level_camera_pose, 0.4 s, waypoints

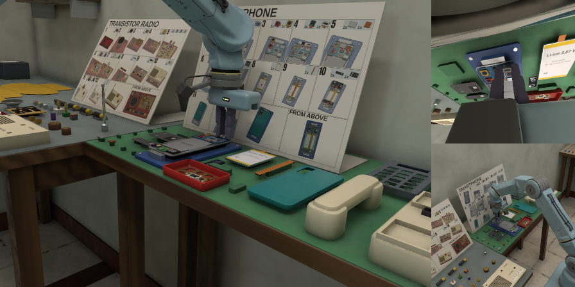R 23 182 731, 0 100 0, 72 0 -70, 13. Camera 222, 1 28 96, 100 -4 0
R506546433500600500572500430013

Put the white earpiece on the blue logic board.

R506546433500600500572500430009
